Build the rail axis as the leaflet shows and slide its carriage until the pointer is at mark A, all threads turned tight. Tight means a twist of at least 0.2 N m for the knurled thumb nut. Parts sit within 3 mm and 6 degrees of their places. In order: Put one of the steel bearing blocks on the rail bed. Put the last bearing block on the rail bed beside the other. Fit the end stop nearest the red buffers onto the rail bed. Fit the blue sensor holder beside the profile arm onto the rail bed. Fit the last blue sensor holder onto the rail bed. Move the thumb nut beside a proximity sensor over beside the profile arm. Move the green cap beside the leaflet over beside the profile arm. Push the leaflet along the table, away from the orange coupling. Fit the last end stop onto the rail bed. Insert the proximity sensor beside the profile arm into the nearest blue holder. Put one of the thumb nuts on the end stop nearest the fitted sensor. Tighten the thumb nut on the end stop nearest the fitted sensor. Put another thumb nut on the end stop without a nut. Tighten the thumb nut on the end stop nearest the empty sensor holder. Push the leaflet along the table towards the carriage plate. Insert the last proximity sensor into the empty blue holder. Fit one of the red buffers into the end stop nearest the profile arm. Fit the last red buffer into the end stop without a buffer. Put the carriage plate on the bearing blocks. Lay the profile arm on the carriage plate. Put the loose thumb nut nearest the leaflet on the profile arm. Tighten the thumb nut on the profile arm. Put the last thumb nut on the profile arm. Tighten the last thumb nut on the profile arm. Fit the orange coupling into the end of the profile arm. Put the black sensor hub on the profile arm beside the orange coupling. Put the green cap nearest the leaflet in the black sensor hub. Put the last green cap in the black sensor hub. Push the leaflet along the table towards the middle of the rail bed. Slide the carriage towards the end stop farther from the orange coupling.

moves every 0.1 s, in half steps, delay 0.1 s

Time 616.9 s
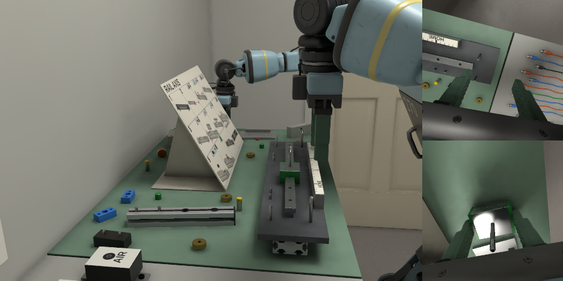C517 R509593612499600500522500598059e586532611 L542550409499600501485501401065e589520352

hold
R516482497
R534460494
R552432491
R568414484
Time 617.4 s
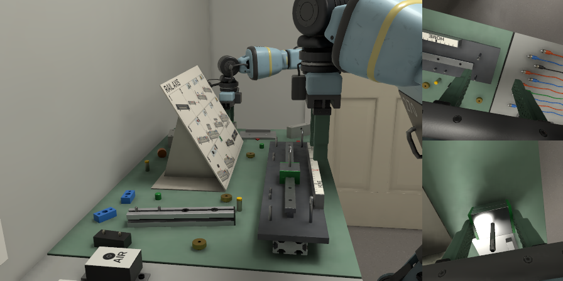C517 R513588611499600500522500598059e590530615 L542550409499600501485501401065e589520352

R574414470e565462545
R573430449e554468534
R562460419e530484518
R551484397498498499500e512494507
R545500385499496498500
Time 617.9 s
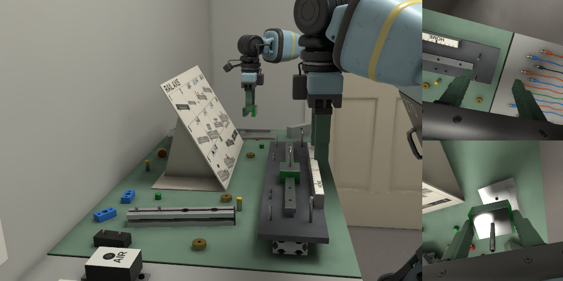C517 R531572597499600500522500598059e604523625 L542550409499600501485501401065e589520352

R542506381
R542510379498498501500
R540508380498496501500
R540508382e456500471
R540508382e450498465
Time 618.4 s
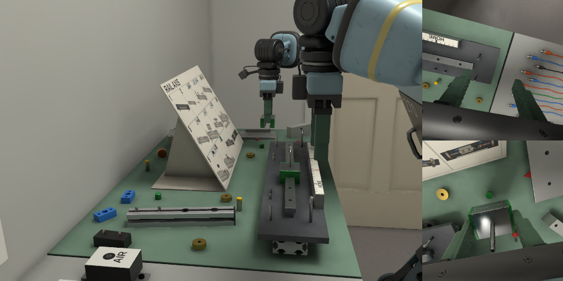C517 R543574566499600500519500598059e599524622 L542550409499600501485501401065e589520352

R539510384500498500500e446500459
R537510391500496500500e445502454
R530506416e455502459
R520502442498498499500e468502468
R510500472e485500484
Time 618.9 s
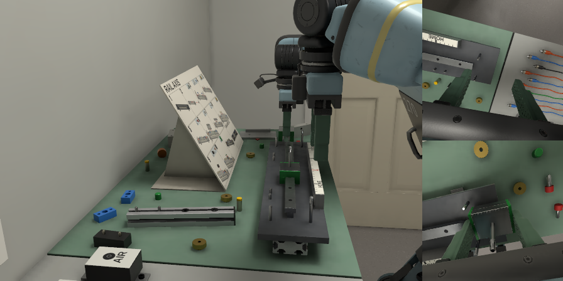C517 R552577539499600500517500599059e585524611 L542550409499600501485501401065e589520352

R503498491
hold
hold
hold
R500500500
R499504498
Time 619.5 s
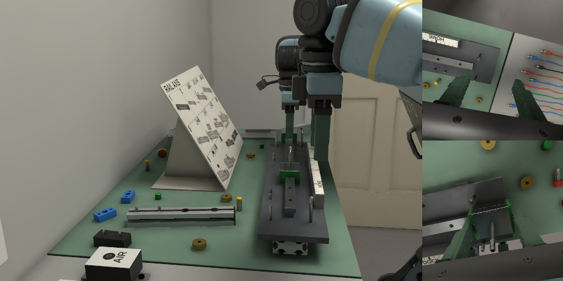C517 R553577537499600499517501599059e583524609 L542550409499600501485501401065e589520352

R501506498
R501506496
R500502494
R500498492
R499498490
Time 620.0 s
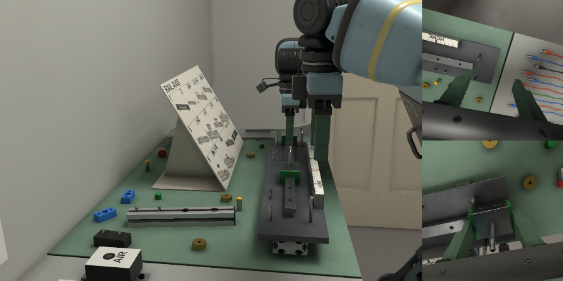C517 R553579536499600499517501599059e583525608 L542550409499600501485501401065e589520352

R497498490
R497498490
R499496490
R499496490
R499496490
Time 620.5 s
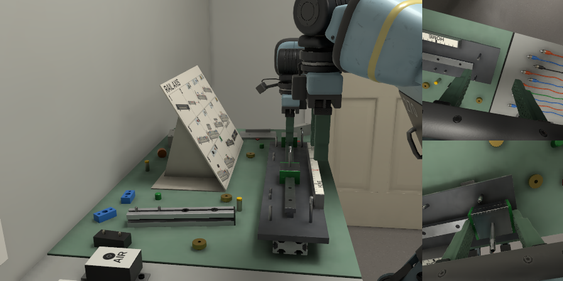C517 R553579533499600499517501599059e581525606 L542550409499600501485501401065e589520352

R497496490
R497496490
R499496490
R499496490
hold
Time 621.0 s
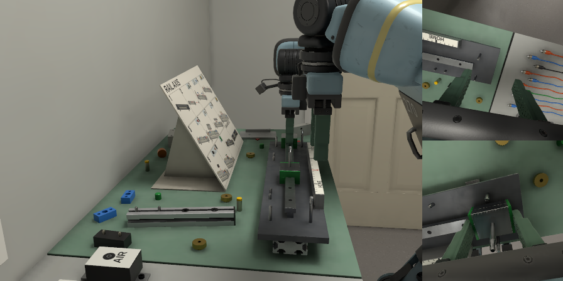C517 R552579531499600499517501599059e579525604 L542550409499600501485501401065e589520352

hold
hold
R496496480
R494496460
R490496438
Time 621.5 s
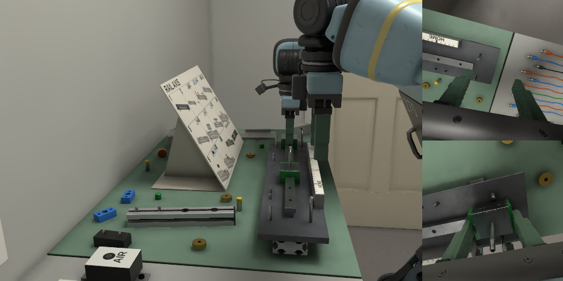C517 R552579528499600499517501599059e578525602 L542550409499600501485501401065e589520352

R487496427
R487496420
R488496422e464494427
R488496422e468492428
R488496422e472496427
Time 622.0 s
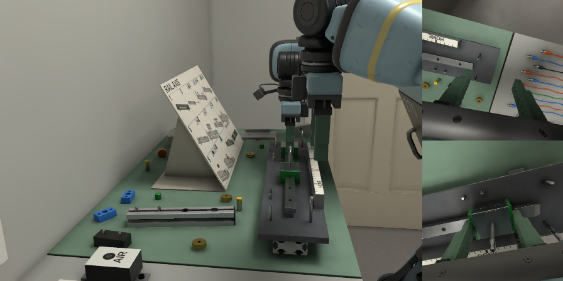C517 R548579508500600500517500599059e568525585 L542550409499600501485501401065e589520352

R488496422e477498423
R488496424e482498424
R490496436
R493496454
R495496476
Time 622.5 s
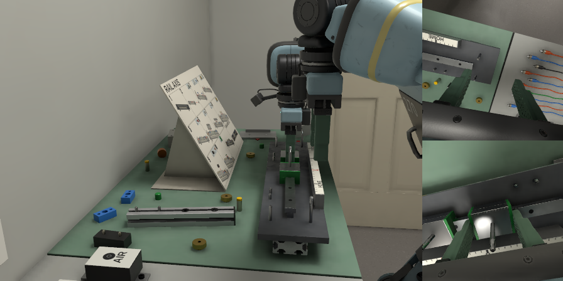C517 R545579489500600500517500599059e562525566 L542550409499600501485501401065e589520352

hold
hold
hold
R502500499500500500510
R502500499500500500505
hold
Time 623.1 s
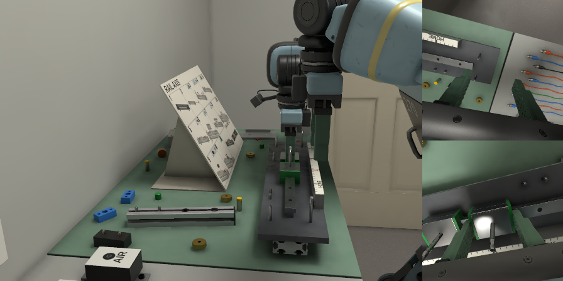C517 R545579487499600500517500599065e562525563 L542550409499600501485501401065e589520352

hold
R498494501
R498486501
R500478500
R502476501
R500482500
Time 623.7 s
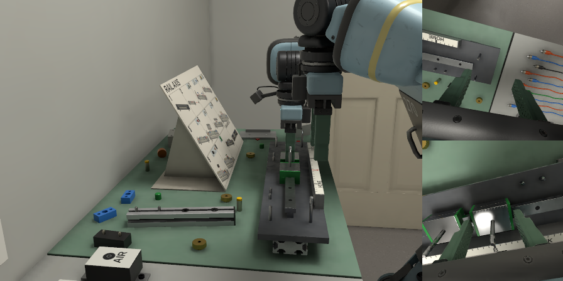C517 R545576487499600499517501599064e562524563 L542550409499600501485501401065e589520352

R499492498
R499498496
hold
hold
R500500500500500500460
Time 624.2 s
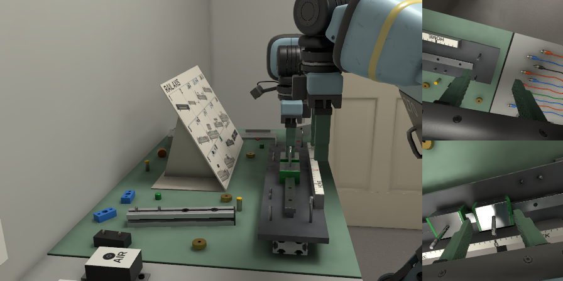C517 R545574486500600499517501599064e562522562 L542550409499600501485501401065e589520352

R500500500500500500460
R500500500500500500460
R500500500500500500466
hold
hold
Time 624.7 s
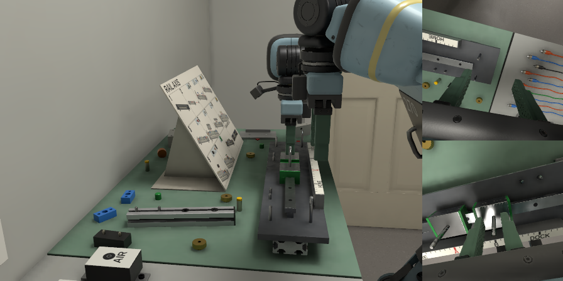C517 R545574486500600499517501599019e562522562 L542550409499600501485501401065e589520352

hold
R498500492
R498500486
R497500482
R496500480
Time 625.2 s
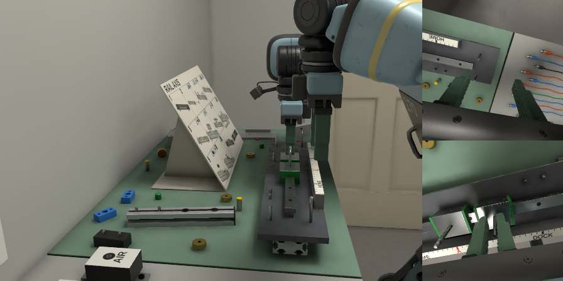C517 R545574485500600500517501599014e562522561 L542550409499600501485501401065e589520352

R497500484
R499500490
R500500492
R498500492
R498500494
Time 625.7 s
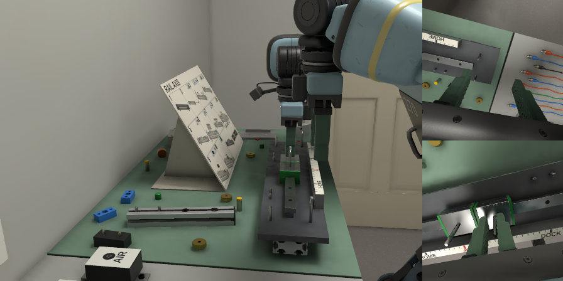C517 R544574481500600500517500599014e561522557 L542550409499600501485501401065e589520352

hold
hold
R499500498500500500508
hold
hold
hold
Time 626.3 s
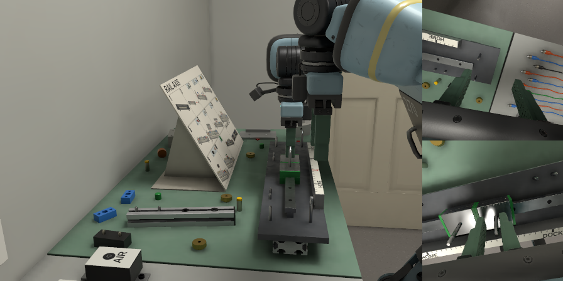C517 R544574481500600500517500599022e561522556 L542550409499600501485501401065e589520352

R501490502
R501468502
R500442500
R499420502
R502422514500504500540
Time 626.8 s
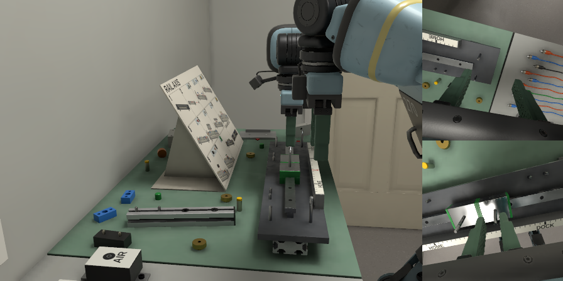C517 R544565481500600500517500599022e561519556 L542550409499600501485501401065e589520352

R508448535499508498540
R514482563498512494540
R520506590498516492540
R525520607497520490540
R528524615497522490540
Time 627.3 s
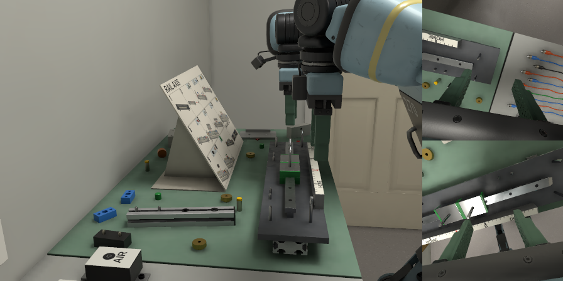C517 R547557497503600498527501596072e564514569 L542550409499600501485501401065e589520352

R528526617497524490529
R528526617497524490500
R530526616497522488500
R528526617497522488500
R528526617497524490500e583516599
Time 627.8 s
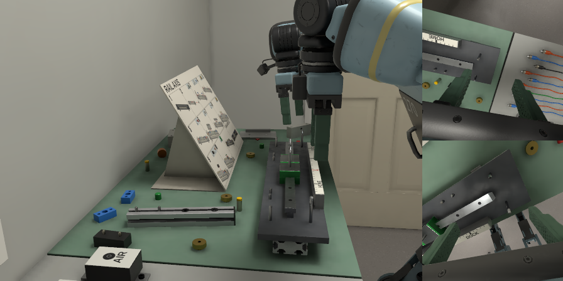C517 R555564528511599493547501588108e576522600 L542550409499600501485501401065e589520352

R528524617495524491500
R528524615495522491500
R526524615496522493500
R526524615496522493500
R528524615493522492500
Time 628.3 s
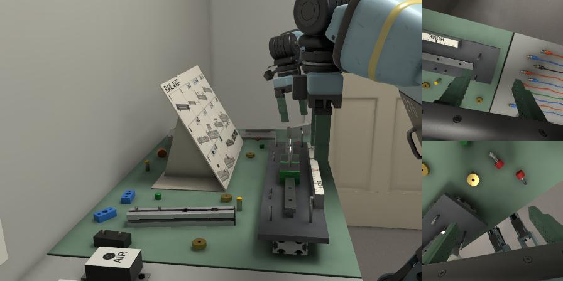C517 R562571560516598485565501576108e601527623 L542550409499600501485501401065e589520352

R527524613493524492500
R526524615494524493500
R525524614494522493500
R524524610494522493500
R520520596494518495500
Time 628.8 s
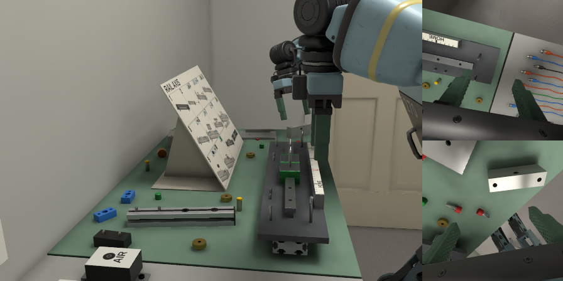C517 R569577591518595475580501560108e628529634 L542550409499600501485501401065e589520352

R515514573497514497500
R509510545499510498500
R504504520
hold
hold
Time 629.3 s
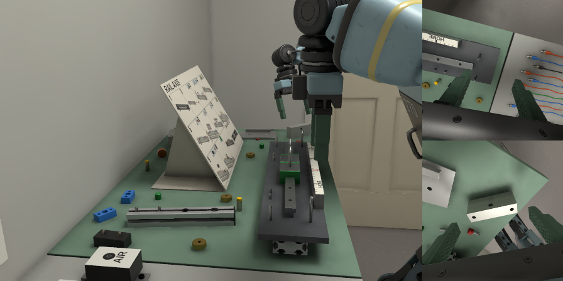C517 R572580605517594470585501552108e638528635 L542550409499600501485501401065e589520352

hold
R504518493
R506536486
R508544483
R508542485
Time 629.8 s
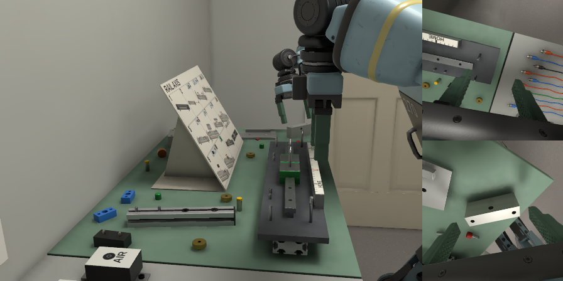C517 R572585603517594471585500552108e638529635 L542550409499600501485501401065e589520352

R507534490
R506526492
R503514495498500501500
hold
hold
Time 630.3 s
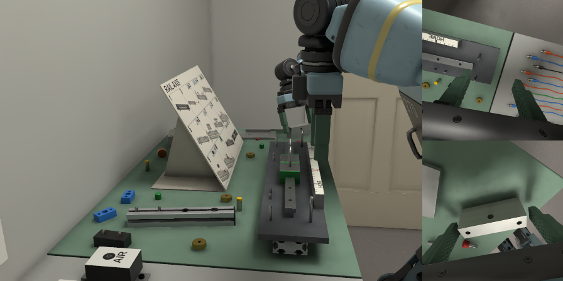C517 R574592601517594470585501552108e639530635 L542550409499600501485501401065e589520352

R500500500500500500460
R500500500500500500460
R500500500500500500460
R499500498500500500460
R499500498500500500490
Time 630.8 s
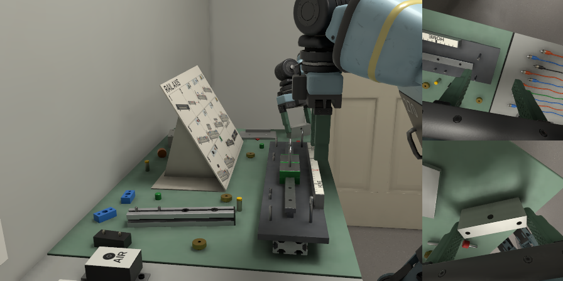C517 R574592601517594470585501552092e639530635 L542550409499600501485501401065e589520352

R500500500500500500490
R500500500500500500490
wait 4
R496478501500496500500e494492500
R491460497500486500500e481486499
R486454473500464500500e462494497
R484458444500440500500e433504491
R479458421500418500500e405504482
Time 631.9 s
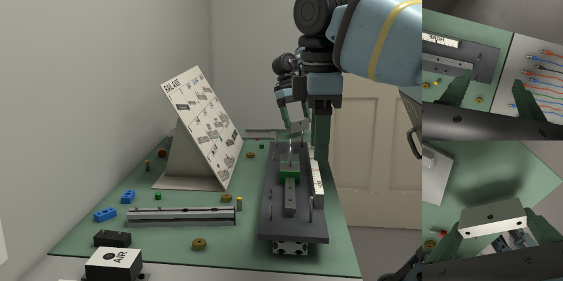C517 R572586598521594473578501563092e635529635 L542550409499600501485501401065e589520352

R475460407500406500500e387504471
R475460401502402499500e380500460
R473460402500402500500e378482448
R473460402500402500500e384448438
R471458402498402501500e393412425
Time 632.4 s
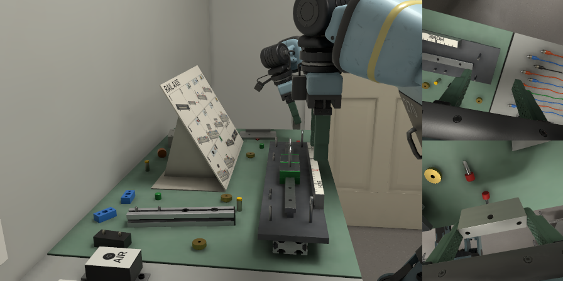C517 R566575574534594499503500600092e605528626 L542550409500600501485501401065e588520352

R469458403498402501500e403398412
R467460403500402500500e415402404
R465460402500402500500e428422396
R465460404498406501500e445430399
R471472415498418501500e459458416
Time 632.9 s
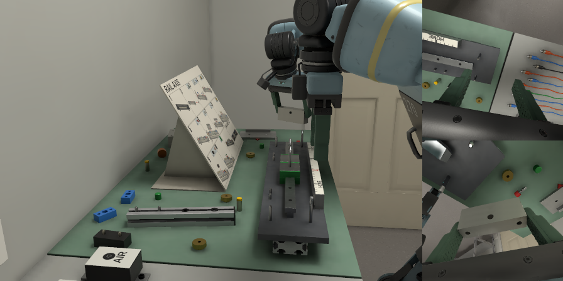C517 R558564547521594527422500562092e580504601 L542550409499600501485501401065e589520352

R476484434498436501500e470484440
R486512460499462498500e480504466
R493528483500482500500
R499524496
hold
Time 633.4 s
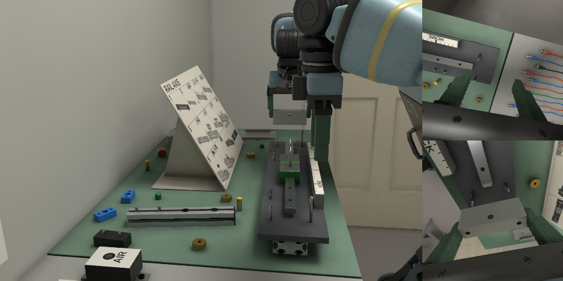C517 R553564532506594534401500517092e573500586 L542550409499600501485501401065e589520352

hold
hold
R500502500
R500504500
R500508500
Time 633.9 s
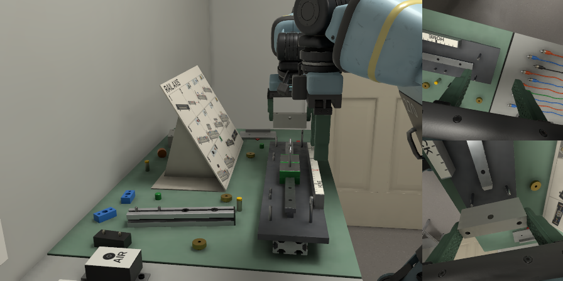C517 R553565532506594533401500516092e572501587 L542550409499600501485501401065e589520352

R499508498498500501500
R499508498
R500508500
R500510500
R502514499
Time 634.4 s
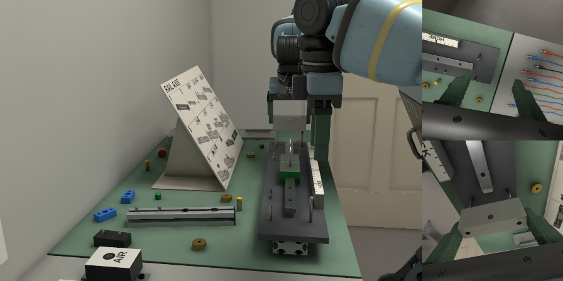C517 R552567532506594533401500516092e572502587 L542550409499600501485501401065e589520352

R500498500500500500500
hold
hold
hold
hold
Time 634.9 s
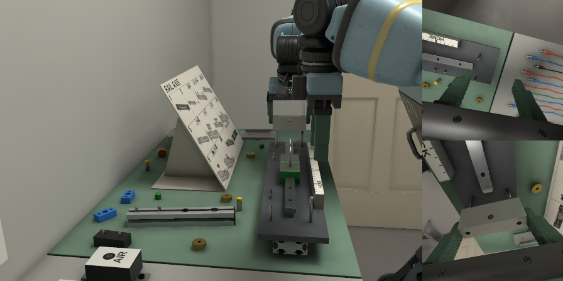C517 R552567532506594533401501516092e572502587 L542550409499600501485501401065e589520352

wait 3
R502494499
R502494501501500502500
hold
R501502502
R500504500
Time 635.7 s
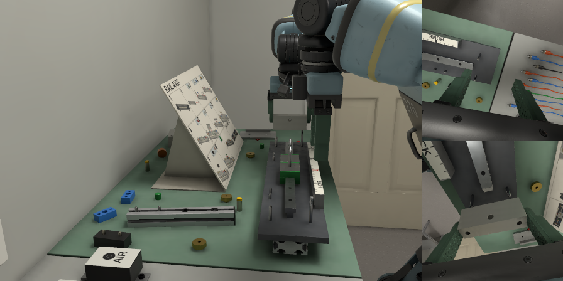C517 R553566532505594533401500516092e572502587 L542550409499600501485501401065e589520352

R500506500
R500508500
R500508500
R499508498
R499508498
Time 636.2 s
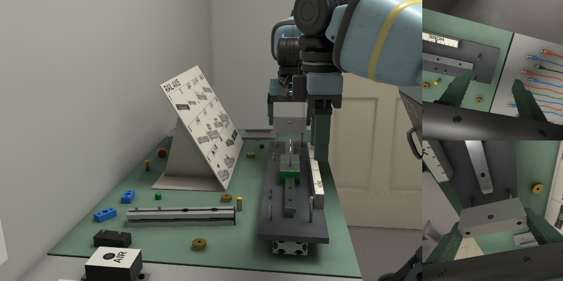C517 R553568532505594533401500516092e572503587 L542550409499600501485501401065e589520352

R499508498
R501508498
R501506496500500500500
R500504500
R501504504
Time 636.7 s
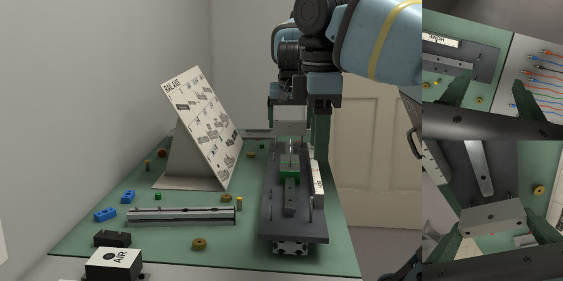C517 R553570532505594534401500516092e571504586 L542550409499600501485501401065e589520352

R501506504
R500510500
R500514500
R500498500
hold
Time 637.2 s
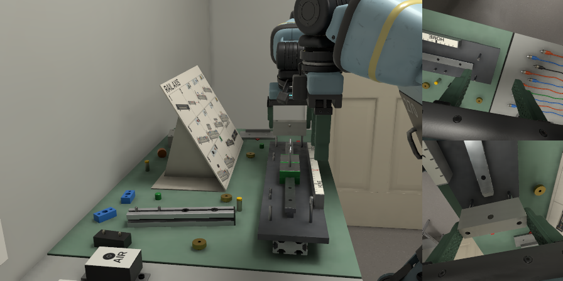C517 R553570532506594533401501516092e571504586 L542550409499600501485501401065e589520352

hold
hold
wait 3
R498500499
R495502497
hold
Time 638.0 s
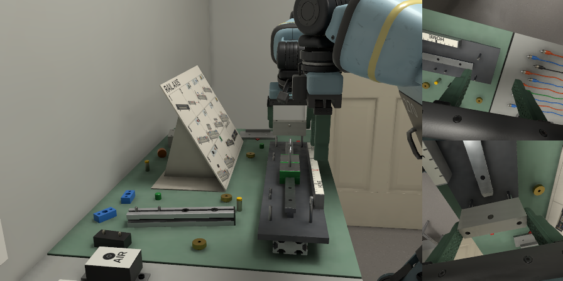C517 R552570532506594533401500516092e571504587 L542550409499600501485501401065e589520352

R500500500
R504500501
R504500501
R502502499
R499506498
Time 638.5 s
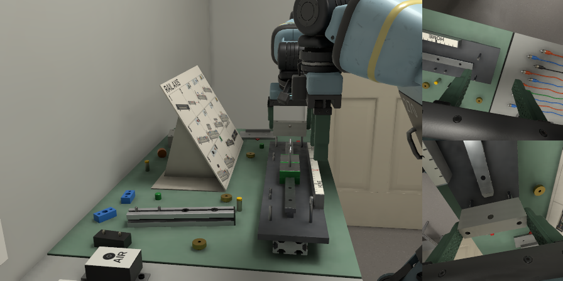C517 R553571532505594533401499516092e572504587 L542550409499600501485501401065e589520352

R499510498
R499512498
R499510498
R499510498
R499510498
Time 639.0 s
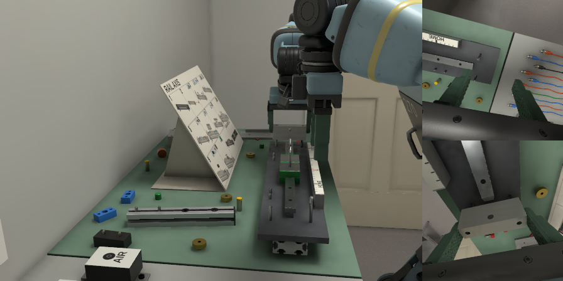C517 R553574532505594534401500517092e571506586 L542550409499600501485501401065e589520352

R499510498
R499510498
R499512498
R499512498
R499510498
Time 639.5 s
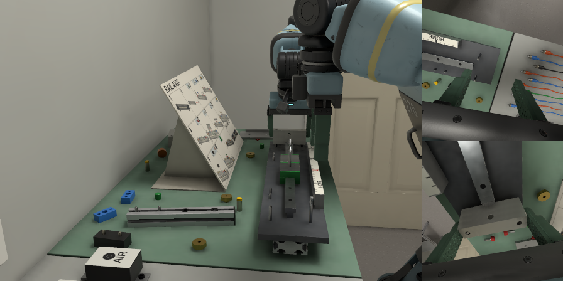C517 R553577532506594534401500517092e570508586 L542550409499600501485501401065e589520352

R501508498
R501510498
R499510498
R499506498
hold
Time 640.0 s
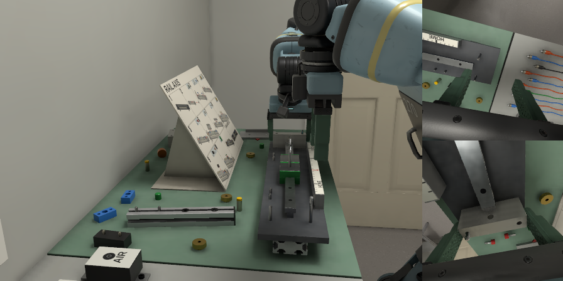C517 R553580532506594534401500517092e570510586 L542550409499600501485501401065e589520352

hold
R500498500500500500500
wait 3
R500500500500500500510
hold
hold
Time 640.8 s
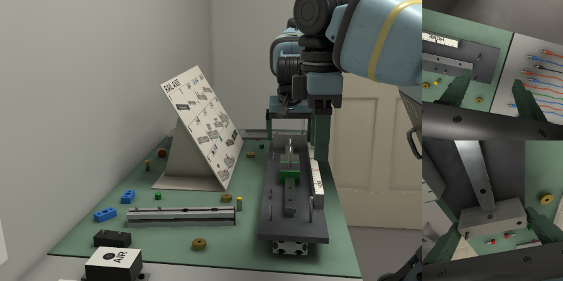C517 R553580532506594534401500517102e570510586 L542550409499600501485501401065e589520352

hold
R500496500
R499478498
R501458502498500501500
R504442513496500501500
R512438532496500501500
